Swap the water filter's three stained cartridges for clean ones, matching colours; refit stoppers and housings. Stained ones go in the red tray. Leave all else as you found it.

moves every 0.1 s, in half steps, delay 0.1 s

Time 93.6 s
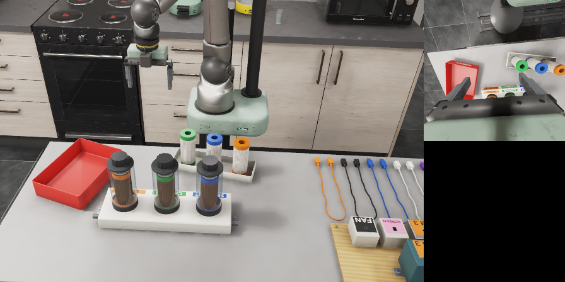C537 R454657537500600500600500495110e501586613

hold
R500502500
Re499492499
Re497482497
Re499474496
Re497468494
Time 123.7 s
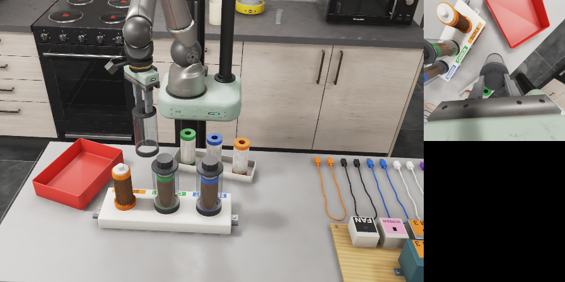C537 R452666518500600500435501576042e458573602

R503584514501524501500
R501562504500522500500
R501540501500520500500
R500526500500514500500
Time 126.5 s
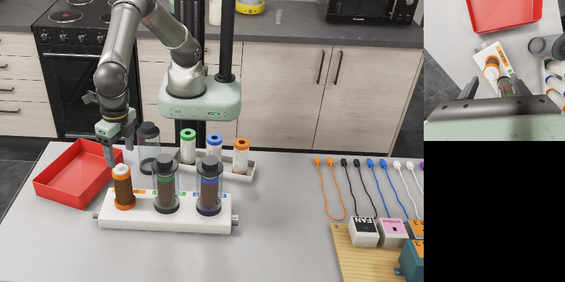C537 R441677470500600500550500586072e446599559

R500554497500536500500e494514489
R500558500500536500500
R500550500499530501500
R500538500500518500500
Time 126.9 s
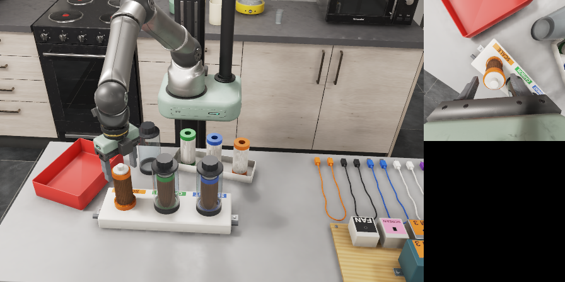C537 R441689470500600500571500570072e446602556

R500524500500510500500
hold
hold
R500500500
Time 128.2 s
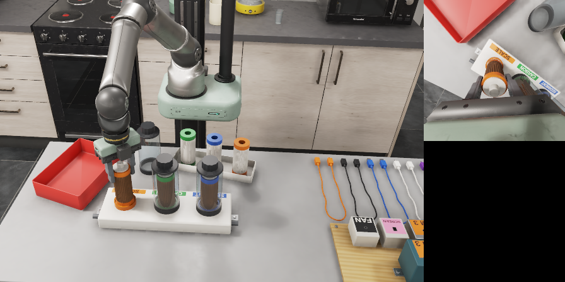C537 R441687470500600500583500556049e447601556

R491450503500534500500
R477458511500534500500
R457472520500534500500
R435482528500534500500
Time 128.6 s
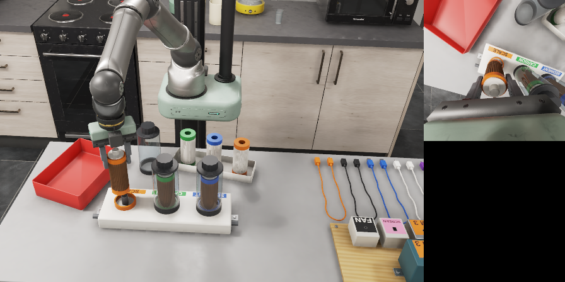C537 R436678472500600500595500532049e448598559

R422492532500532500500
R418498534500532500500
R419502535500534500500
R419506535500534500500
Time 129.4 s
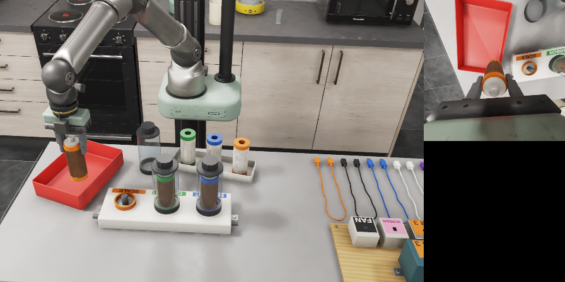C537 R404680485500600500598500480049e439598565

R490516504500534500500
R497510503500534500500
R500506500500526500500
R500504500500518500500
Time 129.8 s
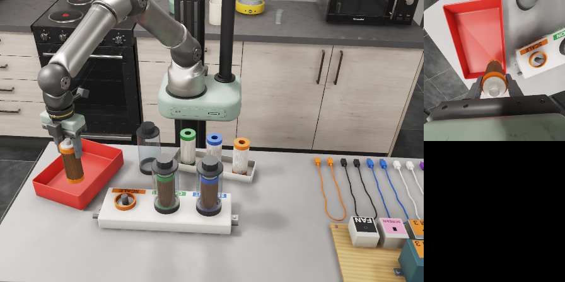C537 R403683485500600500590500457049e439598564

R500502500500510500500
hold
hold
R500516500
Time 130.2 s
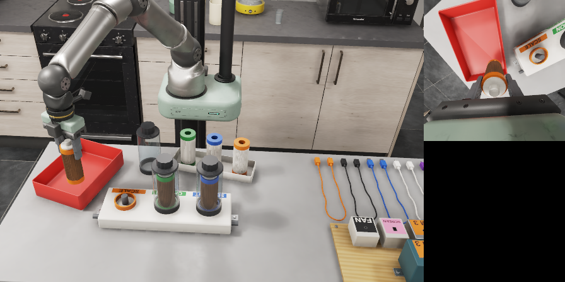C537 R403684485500600500588500453049e440598563

R500534500
R500552500
R500560500e486518491
R500552500
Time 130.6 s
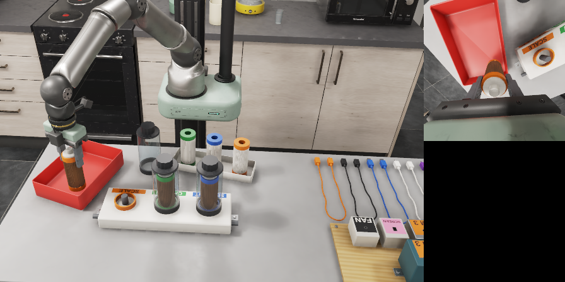C537 R403694485500600500589500453049e438602561

R499536501
R500522500
R500516500
R500510500
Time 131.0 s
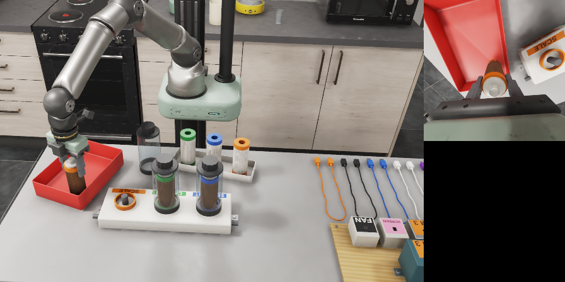C537 R403700485500600500589500453049e437603560

hold
hold
R500502500500500500517
hold
R500500500
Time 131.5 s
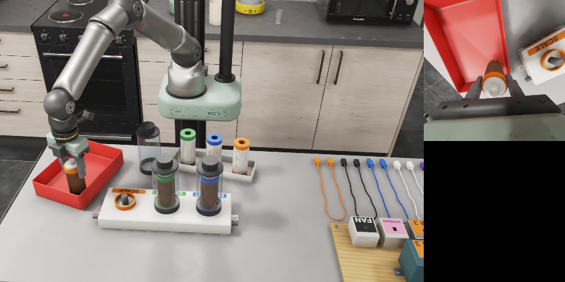C537 R403701485500600500589500453066e436604560

hold
R500488500500502500500
R500470500500508500500
R500452500500512500500
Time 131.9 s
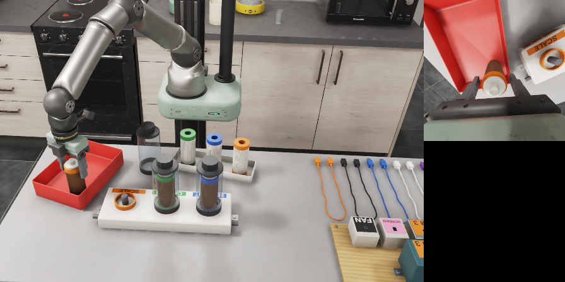C537 R403698485500600500587500451066e437603561

R500440500500512500500
R503444500500512500500
R507462501500512500500
R521478504500514500500
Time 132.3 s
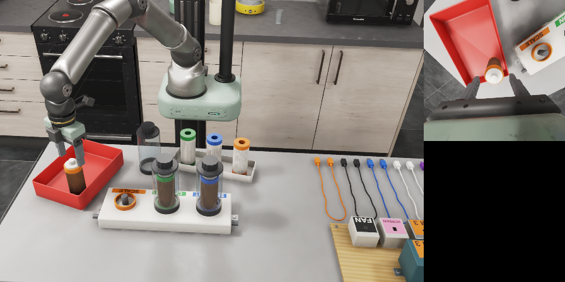C537 R403687485500600500583500444066e439599563

R547488510500514500500
R572490516500512500500
R589492522500512500500
R596494523500512500500
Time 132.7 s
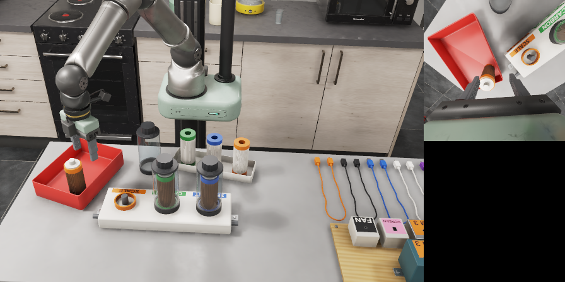C537 R415684488500600500577500436066e445594566

R599494523500512500500
R602496523500512500500
R600496525501512499500
R599496523501512499500
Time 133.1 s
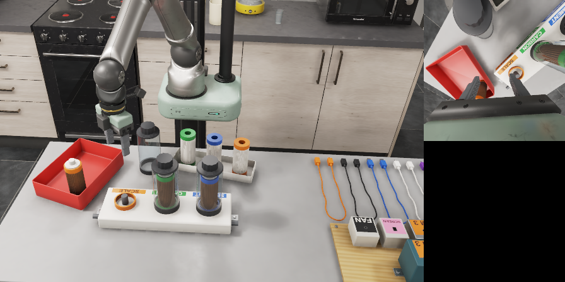C537 R438683494500600499570500429066e457585572

R599498523500512500500
R600498522500512500500
R600498522501512499500
R599500523501512499500
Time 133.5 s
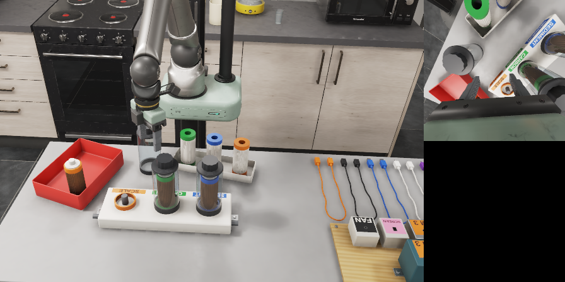C537 R463683500500600500562500422066e468580579

R599500523500512500500
R600500522500512500500
R602500523500512500500
R600500525500512500500e523494511
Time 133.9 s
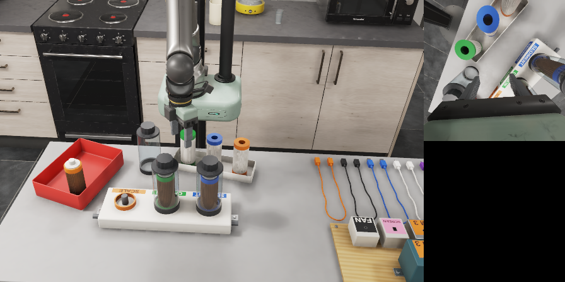C537 R482683505499600500555500417066e474578582

R599500523499512499500
R597504522500512497500
R602506523501512499500
R597508522500512500500
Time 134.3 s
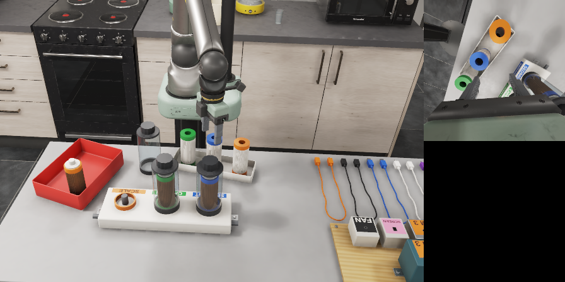C537 R507684512500600500546500411066e482577584

R593508520500512500500
R576510517500512500500
R555514513500512500500
R532514507501512499500
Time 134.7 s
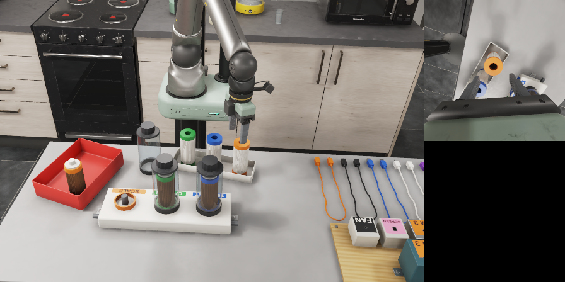C537 R523685516499600500538500408066e487578584

R514514503501512499500
R504510501499510499500
R501506501499506499500
R500502500500504500500
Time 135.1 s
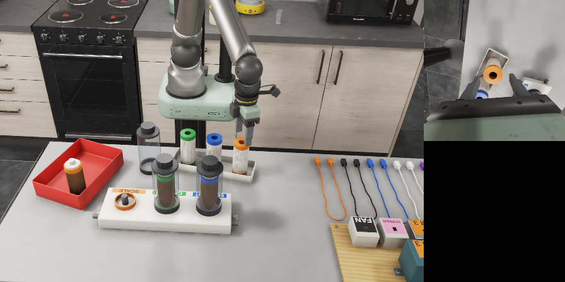C537 R526688517500600500530500405066e489579582

hold
hold
hold
R497516503500500500497
R496534504
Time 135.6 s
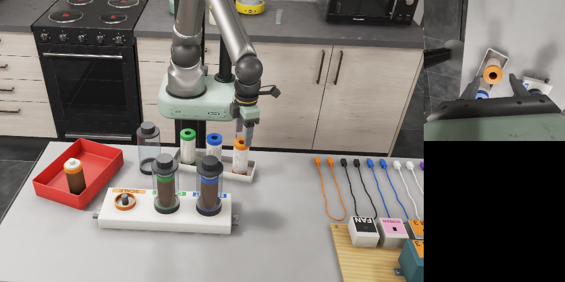C537 R526688517500600500530500404066e489579582

R497542503
R499544501
R500538500
R500528500
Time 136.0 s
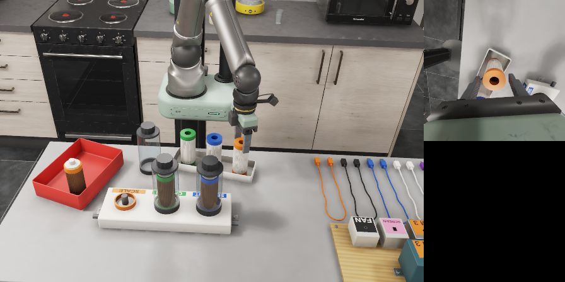C537 R526698517500600500529500404063e491582577

R500514500
hold
hold
hold
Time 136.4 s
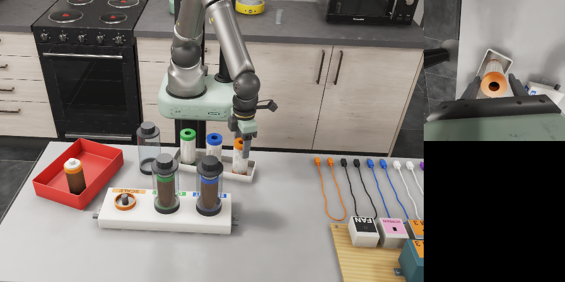C537 R526701517500600500529500404063e491582576

R501500501500500500479
hold
R500500500
hold
R500490500500504500500
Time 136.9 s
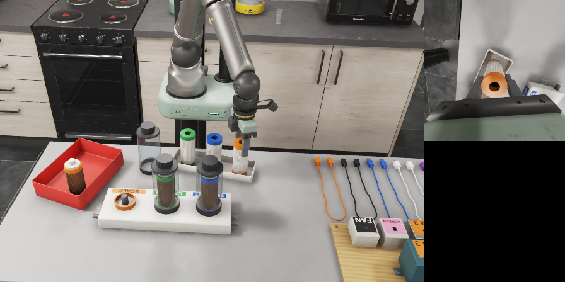C537 R526701517500600500530500404048e491582576

R500472500500510500493
R499446501500516500504
R499420499500518500500
R494406497500516500500
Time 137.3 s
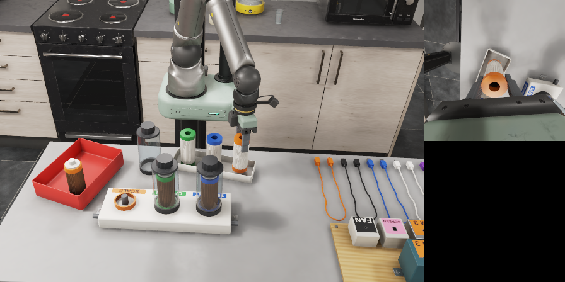C537 R526692518500600500521500402048e490579583

R489402497500516500500
R476402493500518500500
R460408488500518500500
R442430481500518500500
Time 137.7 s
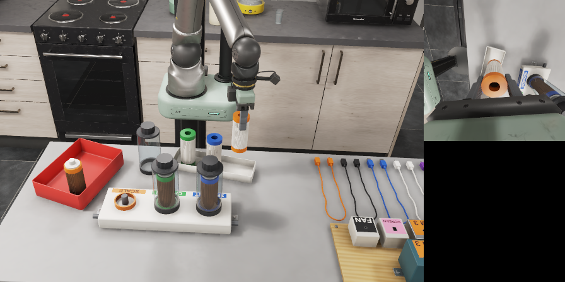C537 R523673517500600499509499400048e487575590

R424460477501518501500
R411486473501516501500
R404506468500516500500
R404514466500518500500
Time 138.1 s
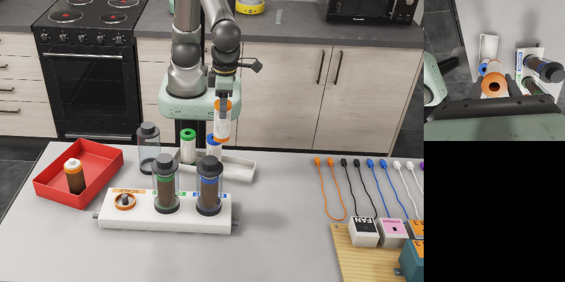C537 R504663510500600500494500400048e482574592

R407516463500518500500
R407514460500516500500
R408514456499516501500
R410516451499518501500
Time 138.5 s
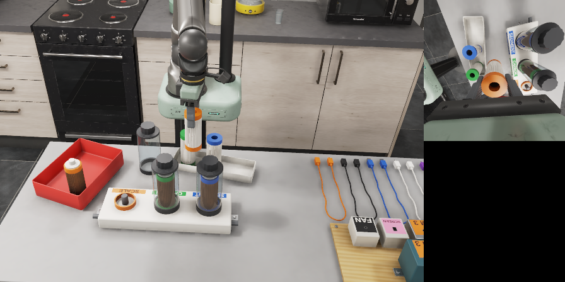C537 R483666501500600500481500402048e478577585

R413516449500518500500
R414514444500516500500e469528446
R415514443499516501500
R418514440499518501500
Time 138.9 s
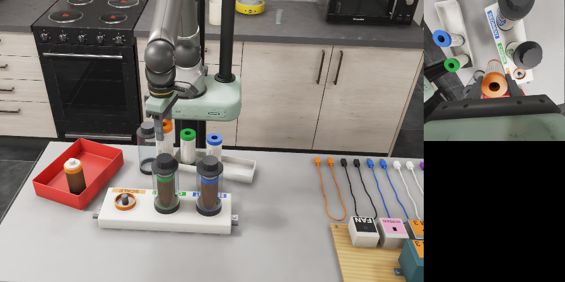C537 R464669489500600500468500405048e472583573

R421516437500518500500
R425522439500516500500
R430528443499516501500
R448532456499518501500
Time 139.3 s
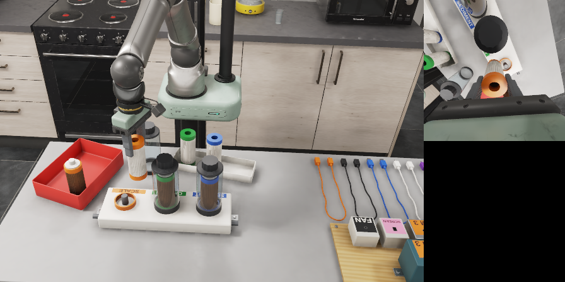C537 R447674475500600501456501410048e466594559

R473536476500518500500
R489530491500516500500
R497520497499516501500
R500512500499514501500
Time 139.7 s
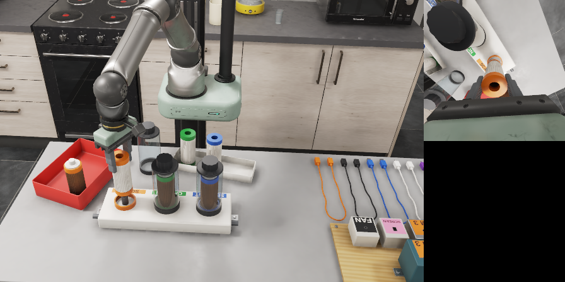C537 R441680470500600501445501416048e464598554

R501506501500510500500
hold
R500500500500502500500
R500500500
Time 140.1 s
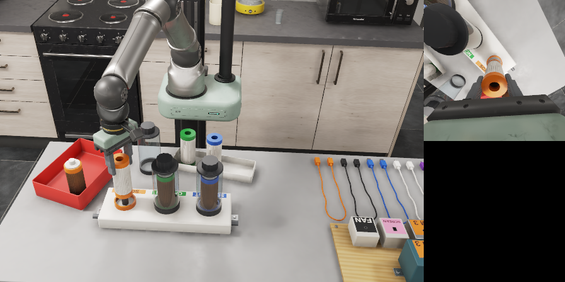C537 R441682470500600500439500421048e465598554

hold
hold
R501508499
R501516499
R501522499
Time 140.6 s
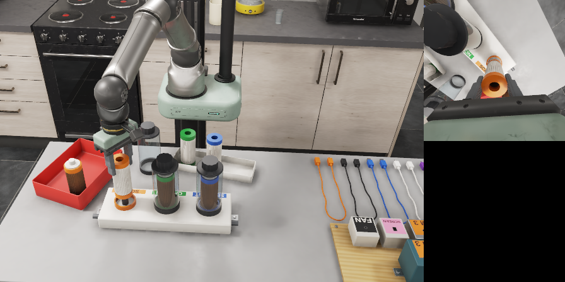C537 R441683470500600500439500421048e465599553

R501524501
R501526501
R500526500
R499524499
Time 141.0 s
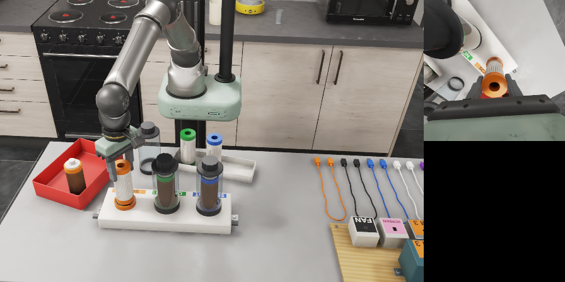C537 R441689470500600500439500421048e465600552

R500518500
hold
hold
R500504500500500500518
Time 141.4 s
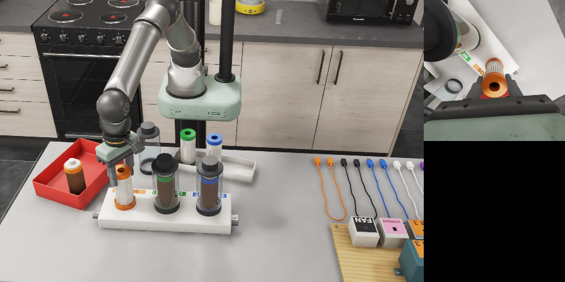C537 R441692470500600500439500421048e465601551

hold
hold
hold
R500490500500508500500
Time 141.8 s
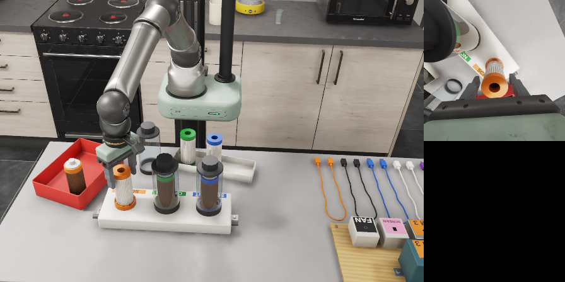C537 R441692470500600500439500421066e465601551

R500474500500522500500
R501454499500532500500
R503436500500536500500
R511424500500536500500
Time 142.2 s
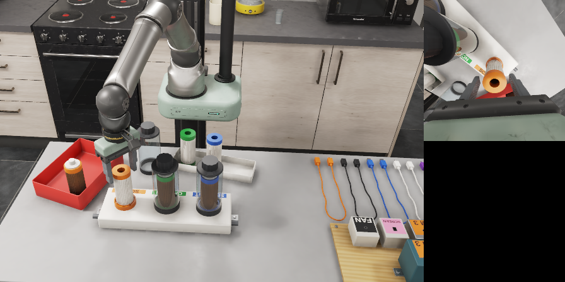C537 R441685470500600500425500434066e467599553

R531420497500534500500
R551432495500534500500
R571450495500534500500
R582468495500534500500
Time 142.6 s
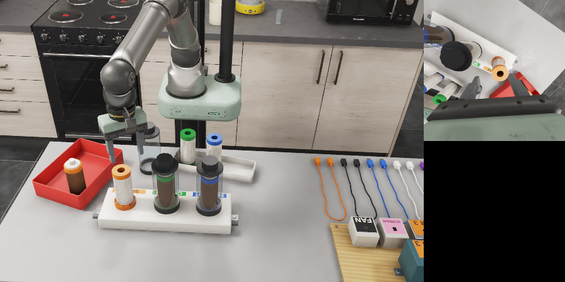C537 R450669469500600500410500456066e473595556

R586480493500536500500
R576494495501536499500e531498503
R561510496500534500500e523500500
R537528497500534500500
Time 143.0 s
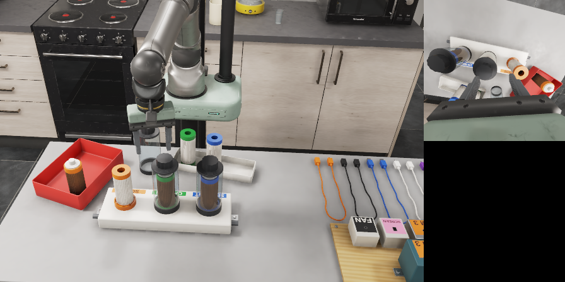C537 R466665469500600500402500479066e480594557

R518542499500534500500
R504544499500530500500e526512489
R499534501500520500500e533512490
R500518500500508500500e523508494
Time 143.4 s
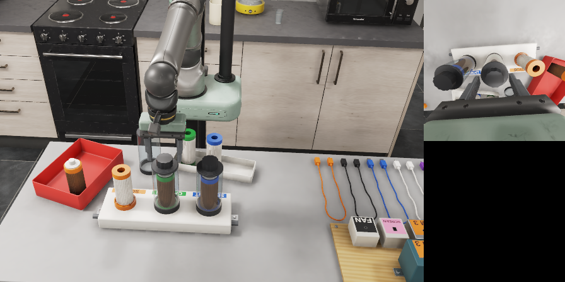C537 R471674468500600500400500506066e486596556

R500508500500502500500e509504497
Re503502500
R500498500
hold
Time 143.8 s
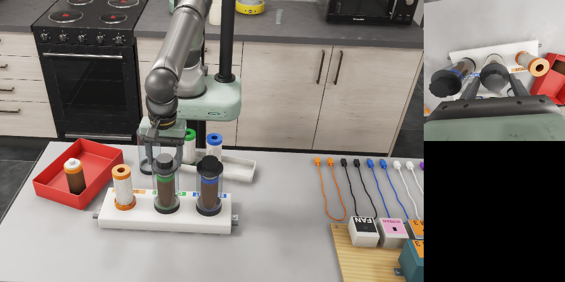C537 R471676468500600500400500509066e487597555

hold
R500500500500500500460
R500500500500500500460
R500500500500500500460
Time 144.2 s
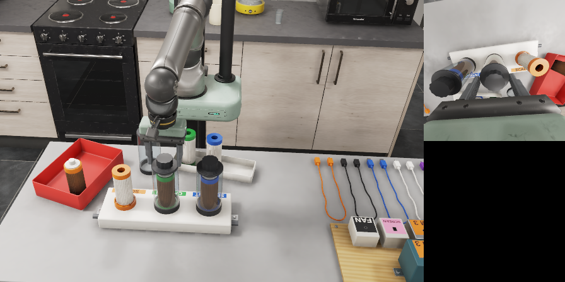C537 R471676468500600500400500508057e488597555

R500500500500500500490
R500500500500496500490
R500500500500472500490
R500500500500442500500
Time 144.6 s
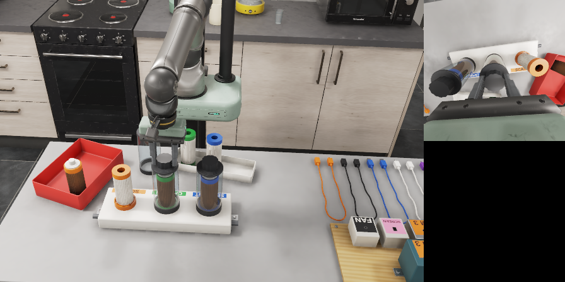C537 R471676468500600500400500505042e487597555

R500500500500414500500
R500500500500398500500
R500500500500392500500
R500500500500392500500
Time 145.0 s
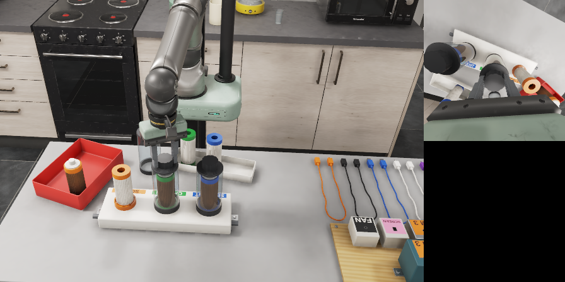C537 R471676468500600500419500441042e482596556

R499500499500392500500
R499498499500392500500
R499498499500392500500
R497498497500392500500
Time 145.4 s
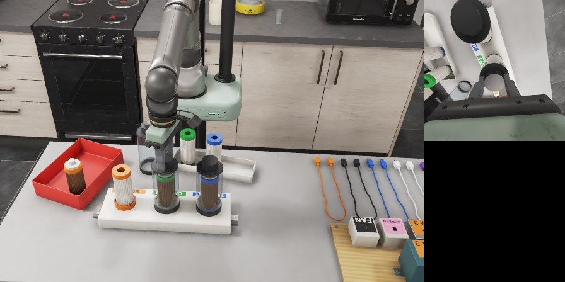C537 R471675469500600500479500402042e479595556

R497498497500394500500
R497498497500394500500
R499498496501392501500
R499498496501392501500
